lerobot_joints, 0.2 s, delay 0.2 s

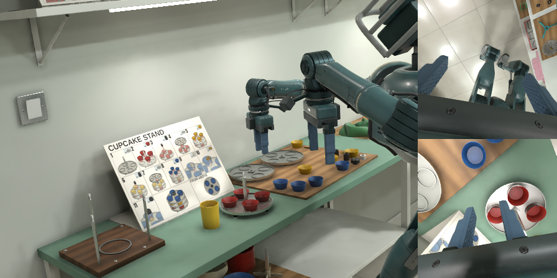R joints 84 46 -75 97 -94 102 20, 486 -229 172, 1 -1 -100, -49 87 -2, 36. L joints 126 69 -93 126 -61 106 -104, 311 268 302, 0 0 -100, 26 -97 0, 110. Torso joints 388. Base. Camera 366 1520 689, 16 -95 -26, -98 -14 -10
{"right_j1.pos": 83.6, "right_j2.pos": 45.8, "right_j3.pos": -74.5, "right_j4.pos": 96.5, "right_j5.pos": -94.1, "right_j6.pos": 101.6, "right_j7.pos": 20.0, "right_grip.pos": 32, "left_j1.pos": 125.8, "left_j2.pos": 68.6, "left_j3.pos": -93.4, "left_j4.pos": 126.1, "left_j5.pos": -61.2, "left_j6.pos": 105.9, "left_j7.pos": -103.9, "left_grip.pos": 100, "t1.pos": 387.8, "forward.pos": 0.0, "left.pos": 0.0, "turn_left.pos": 0.0}

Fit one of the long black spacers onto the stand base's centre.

{"right_j1.pos": 80.2, "right_j2.pos": 69.2, "right_j3.pos": -74.4, "right_j4.pos": 114.4, "right_j5.pos": -90.8, "right_j6.pos": 97.9, "right_j7.pos": 8.1, "right_grip.pos": 32, "left_j1.pos": 126.2, "left_j2.pos": 68.4, "left_j3.pos": -93.2, "left_j4.pos": 125.6, "left_j5.pos": -60.8, "left_j6.pos": 106.4, "left_j7.pos": -103.9, "left_grip.pos": 100, "t1.pos": 383.3, "forward.pos": -0.2, "left.pos": -0.1, "turn_left.pos": 0.0}
